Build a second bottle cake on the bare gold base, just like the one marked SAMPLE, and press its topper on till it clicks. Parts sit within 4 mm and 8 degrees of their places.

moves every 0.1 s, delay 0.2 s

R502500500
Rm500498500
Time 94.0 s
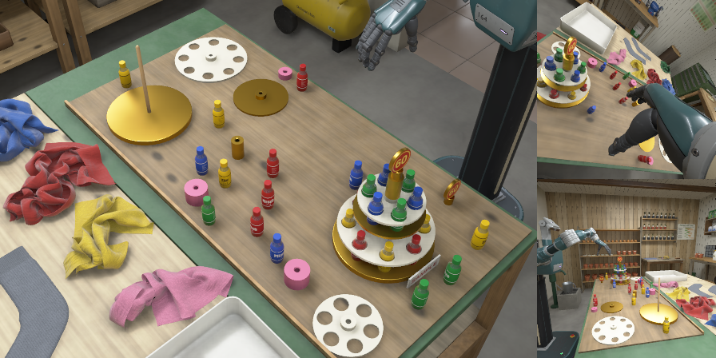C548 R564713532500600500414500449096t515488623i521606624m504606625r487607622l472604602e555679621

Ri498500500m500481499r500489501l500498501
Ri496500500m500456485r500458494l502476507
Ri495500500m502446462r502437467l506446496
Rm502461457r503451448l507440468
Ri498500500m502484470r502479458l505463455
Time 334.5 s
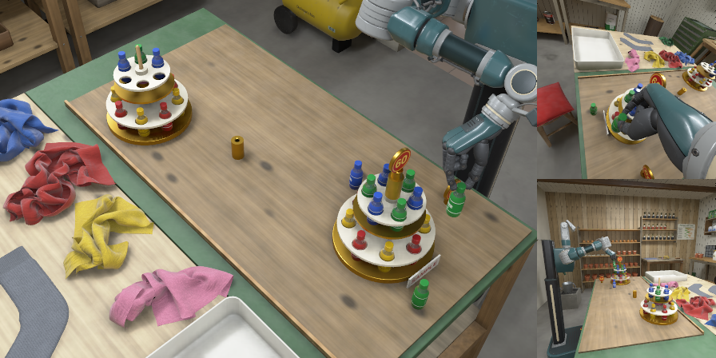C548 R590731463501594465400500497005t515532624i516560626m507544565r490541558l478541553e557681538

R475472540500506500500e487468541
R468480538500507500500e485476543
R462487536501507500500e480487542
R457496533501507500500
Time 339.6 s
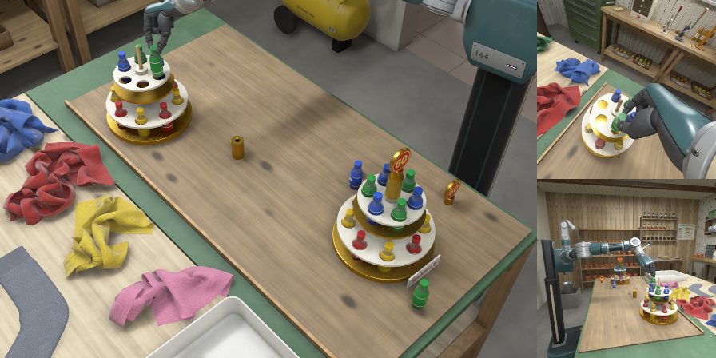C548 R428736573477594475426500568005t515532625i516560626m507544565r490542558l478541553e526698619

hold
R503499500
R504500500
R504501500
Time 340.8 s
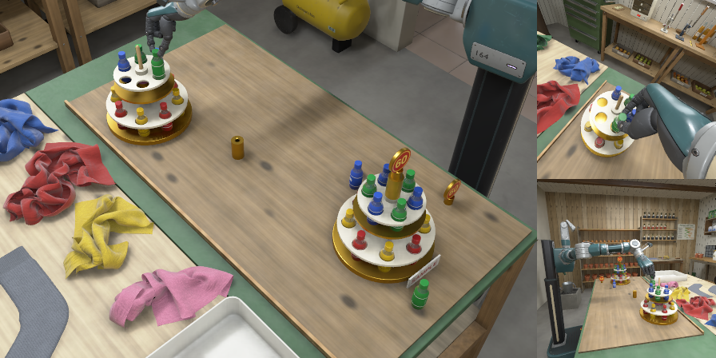C548 R429739573477594475426500568005t515532625i516560626m507544565r490542558l478541553e526699620

R501504501
R502504501
R502504500
R502504500500500499500
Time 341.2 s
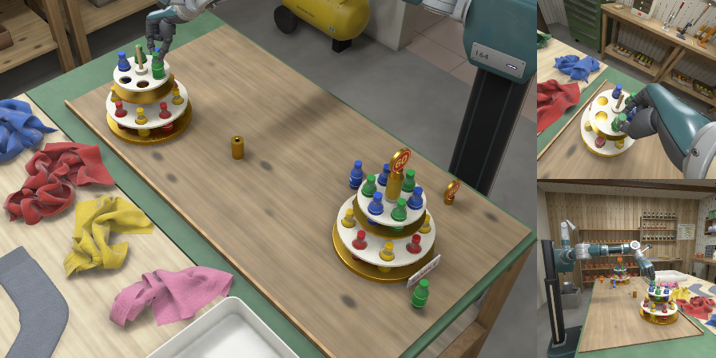C548 R429742574477594474426501568005t515532625i516560626m507544565r490542558l478541553e526700621

R501504500499500499500
R501504500
R502504501
R502504501
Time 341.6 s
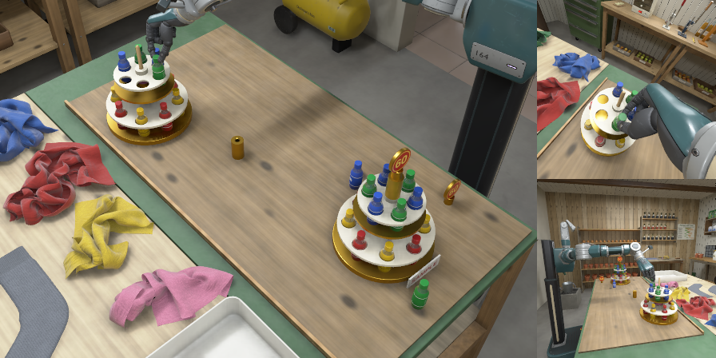C548 R429744573478594473426502568005t515532625i516560626m507544565r490542558l478541553e526701620

R502504501
R502504501
R502504501t501506498i501495498
R502503500t500502500i500498500
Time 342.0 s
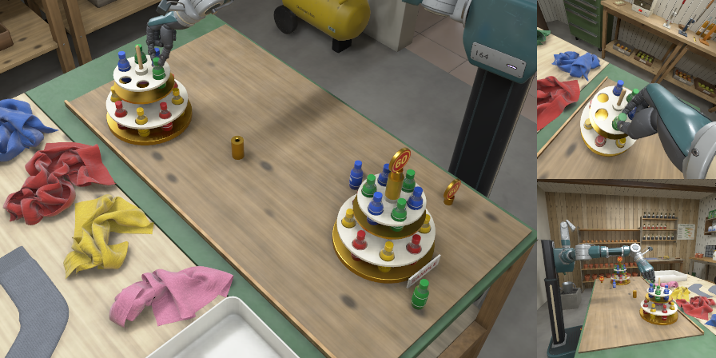C548 R429746574478594473426502568005t515532625i516560626m507544565r490542558l478541553e525702621

Rt500499500i500501500
Rt500498500i500501500
Rt500498500i500502500
Rt500498500i500502500
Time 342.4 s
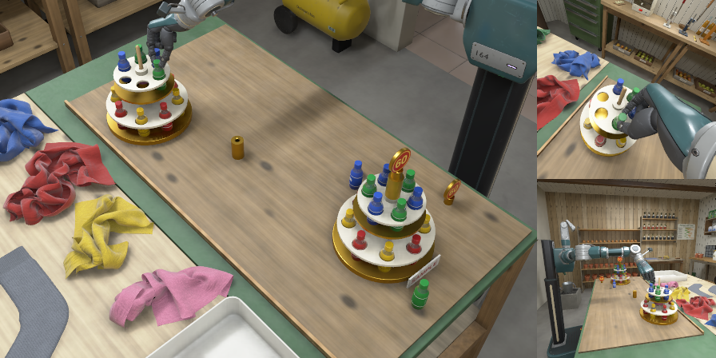C548 R429747574478594473426502568007t515531625i515561626m507544565r490542558l478541553e525702621

Rt500495500i499506500m500500501r500500501l500500501
Rt500493500i499508500m500500505r500500503l501498503
Ri500506499r500501504
Rt500498499m499501504r500498505l501498503
Rm499500502l500500502
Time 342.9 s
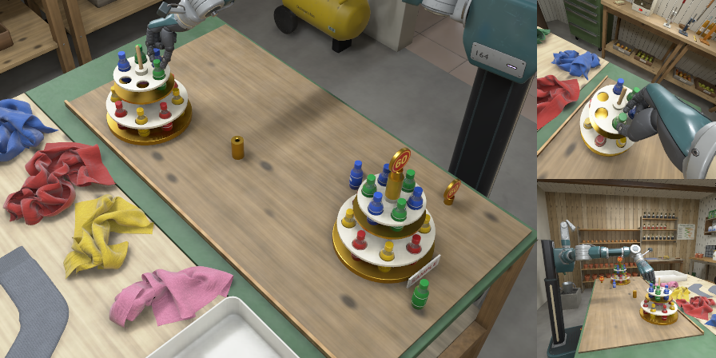C548 R429747574478594473426502568017t515524625i515569626m507544568r490542560l479539555e525702621

R502496501m500500502r500498503l500500502
R504490501m500500502r500500502
R509481497m500500502l500500502
R516472491m500500502r500500501
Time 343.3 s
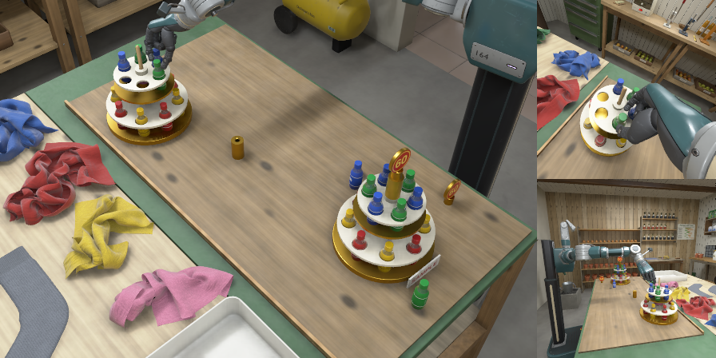C548 R429746574478594473426502568019t515523624i515570625m506544572r490540565l479538558e526702621

R525470482500499500500e502488501
R533476472500498500500
R538485464501496500500l501501500
R539493460502493499500
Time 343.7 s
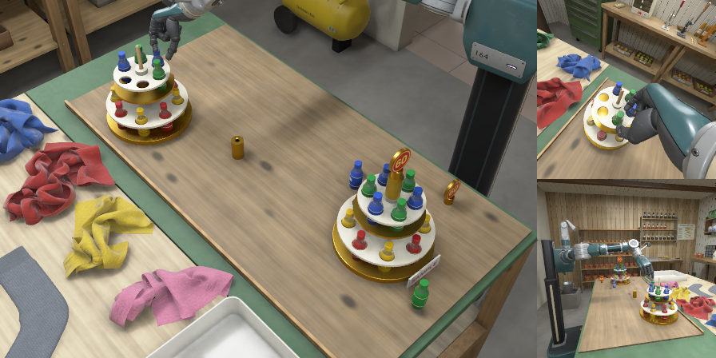C548 R436736569478594473426502567019t515523624i515570625m506544574r490540566l478538559e527698623

R538498458501492498500
R537501458501491498500
R537504458501490499500
R536506457501490499500e498493485
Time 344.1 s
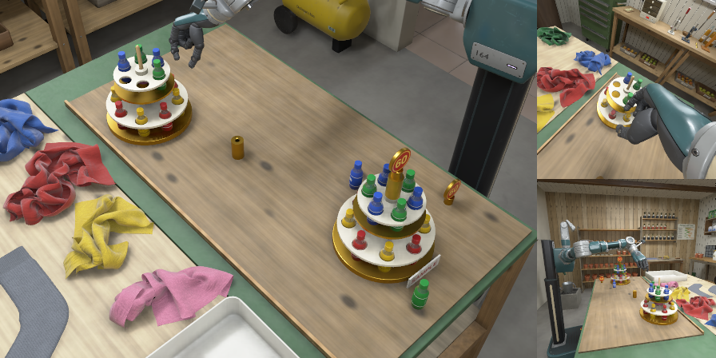C548 R452733552481594473420502560019t515523624i515570625m506544574r490540566l479539559e526696620

R535506456502489499500e498491481
R535506456502489499500
R534507456501489499500
R533507456501489499500
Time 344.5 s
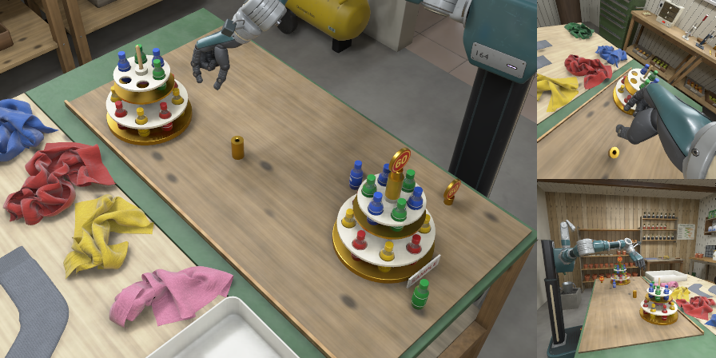C548 R467736534486595473412501547019t515523624i515570625m506544574r490540566l479539559e525693612

R533505455502488499500
R532504454502488499500
R531503453502488499500e501493465
R531502453502488499500e503492465
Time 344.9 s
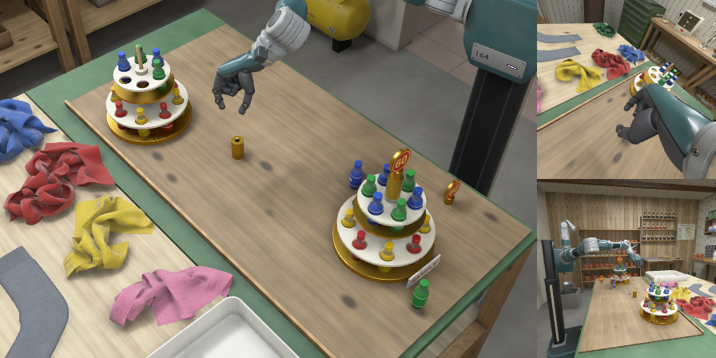C548 R479739518491596473406501534019t515523624i515570625m506544574r490540566l479539559e525692604

R531500453501488500500e504494464
R530500453501489500500e506496463
R530498453502489500500
R531497453502488500500
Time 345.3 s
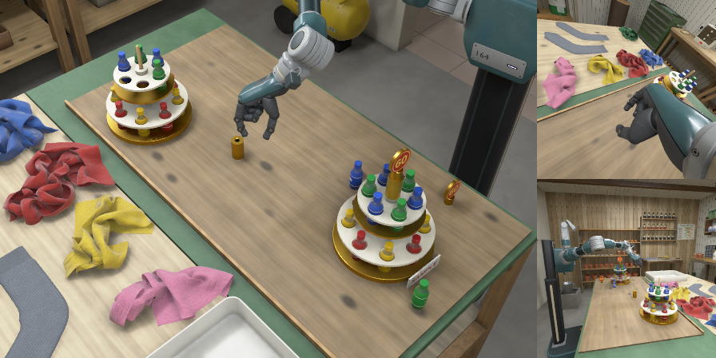C548 R492740498497597475402501518019t515523624i515570625m506544574r490540566l479539559e526688589

R533497454501488500500
R534497455501489500500
R536497457501489500500
R538498458502489501500
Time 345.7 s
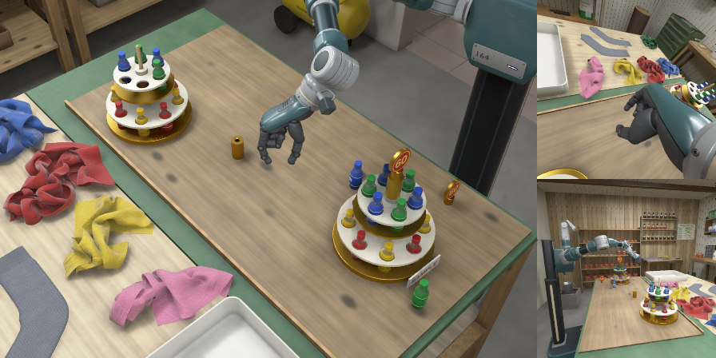C548 R507739476501597478400501499019t515523624i515570625m506544574r490540566l479539559e532687569

R540499461501490501500
R543500463501491500500
R545502466501491500500
R547503468501491501500
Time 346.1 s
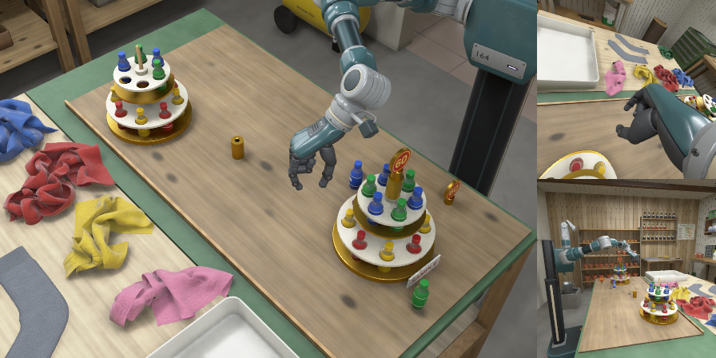C548 R523739459504598481401501484019t515523624i515570625m506544574r490540566l479539559e540687554

R548505471501492501500
R548507472501494500500
R548511474500497500500e527504470
R549514475
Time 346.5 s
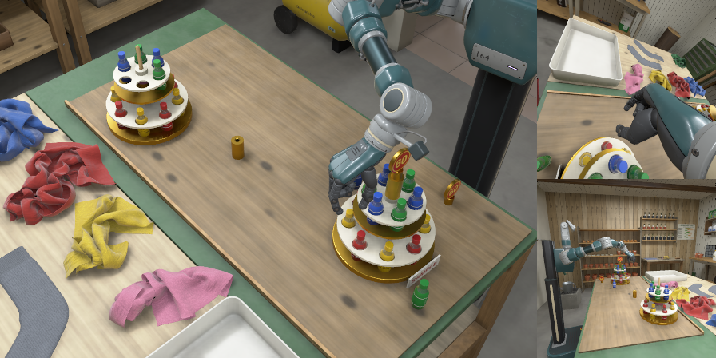C548 R542741446506598484404501472019t515523624i515570625m506544574r490540566l479539559e549688542

R548518477
R546523479e527522472
R541530482e522534475
R535536485e518543479
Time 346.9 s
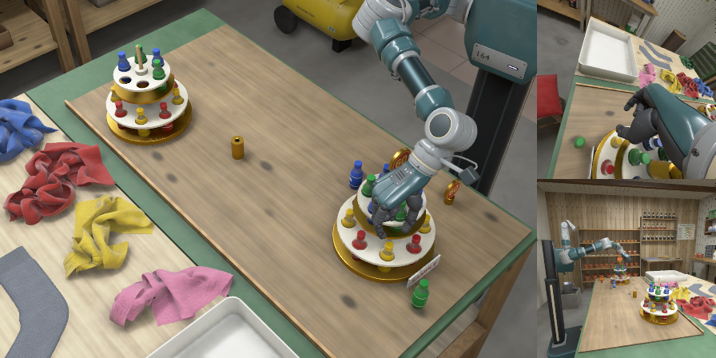C548 R562747436506598484404501471019t515523624i515570625m506544574r490540566l479539559e561693530

R526537490e513544485
R516534494e509541490
R507526498e504533495
R503517500e502521498
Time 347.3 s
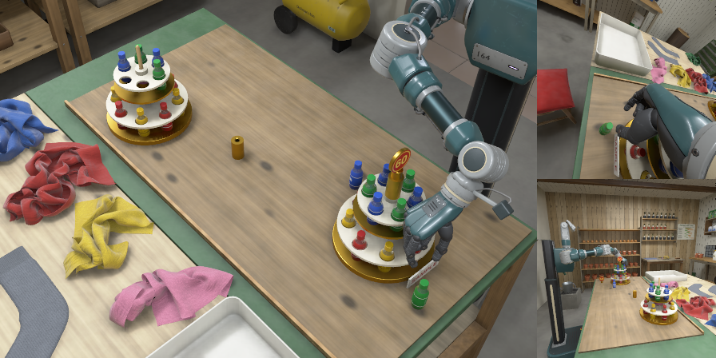C548 R575762430506599484404501471019t515523624i515570625m506544574r490540566l479539559e567710523

R501508501
R501503501
hold
hold
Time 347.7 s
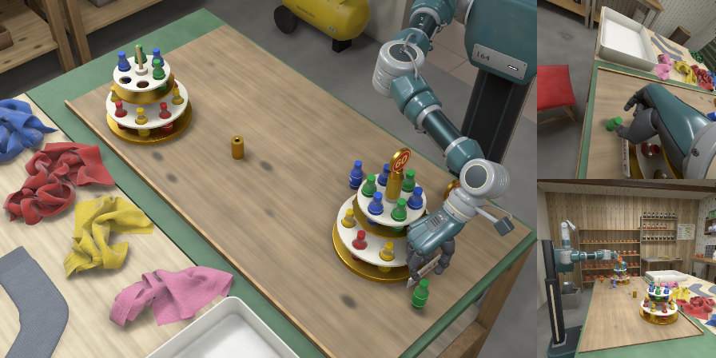C548 R576768430506598483404501471019t515523624i515570625m506544574r490540566l479539559e567715523

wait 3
R500500501
hold
R500500501
hold
hold
R501503501
R501506501
R501510501
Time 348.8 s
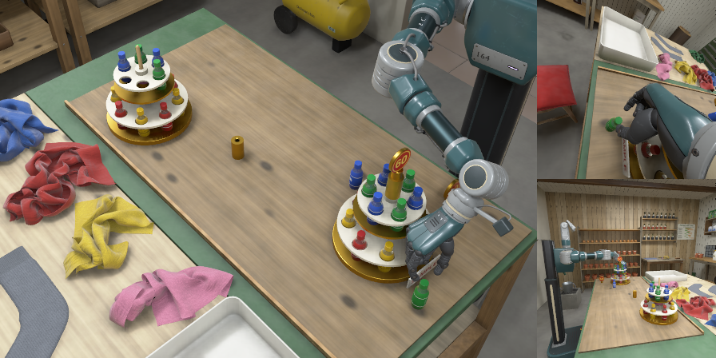C548 R576769430506598483404501471019t515523624i515570625m506544574r490540566l479539559e567715523

R501511501t500502500i500499500
R501512501t500504500i500497500
R501510500
R501508500t500503500i500496500
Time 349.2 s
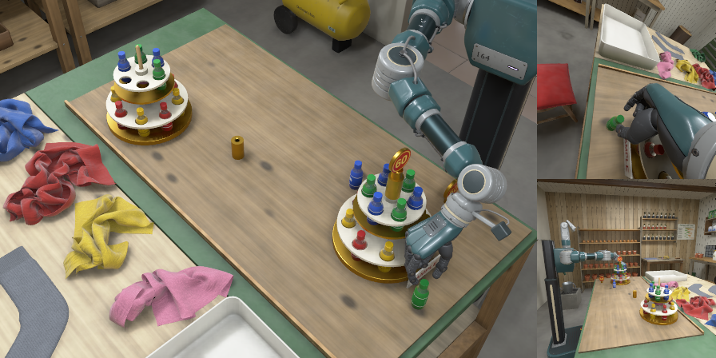C548 R576773430506598483404501471018t515524624i515570625m506544574r490540566l479539559e567718523

R501505501t500503500i500496500
R501502501
Rt500503500i500496500
Rt500503500i500496500
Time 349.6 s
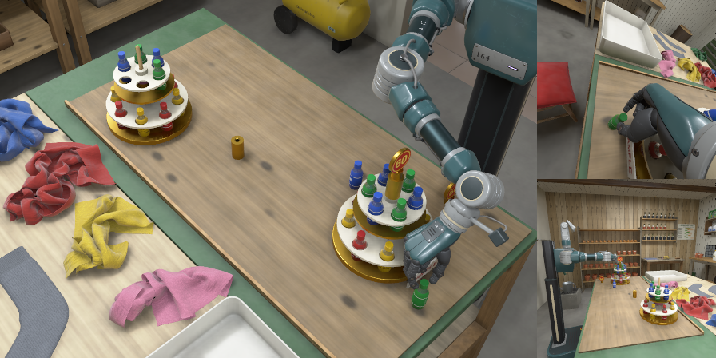C548 R576776430506598484404501471012t515528624i516566625m506544574r490540566l479539559e568719523

Ri500496500
Rt499503500i500496500
Rt500501500i500498500
R501499501t501505498i501495498m500500498r500500498l500500498
